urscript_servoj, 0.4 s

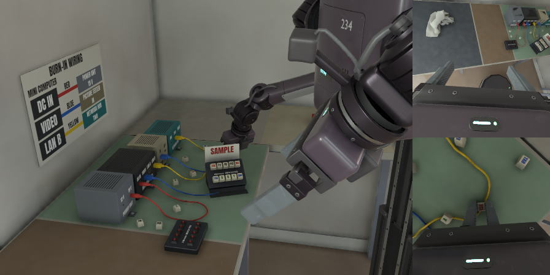R joints -48 28 38 97 -34 -44 -89, 196 -604 17, 15 -37 -92, -93 -37 0, 17. L joints 68 123 -52 133 -50 41 -88, 362 327 450, 44 -52 -73, -63 -76 16, 110. Torso joints 866. Base. Camera 506 729 687, -15 -90 -40, -98 18 -3
servoj([-0.8416, 0.4897, 0.6643, 1.6894, -0.5993, -0.7627, -1.5571]) # right
rq_move(215) # right
servoj([1.1940, 2.1525, -0.9041, 2.3298, -0.8750, 0.7073, -1.5345]) # left
rq_move(0) # left
set_torso([0.866])
set_base([0.000, 0.000, 0.0000])

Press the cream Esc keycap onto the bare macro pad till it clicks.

servoj([-0.8540, 0.4857, 0.7030, 1.7266, -0.6528, -0.7792, -1.5264]) # right
rq_move(255) # right
set_base([0.000, 0.000, 0.0001])
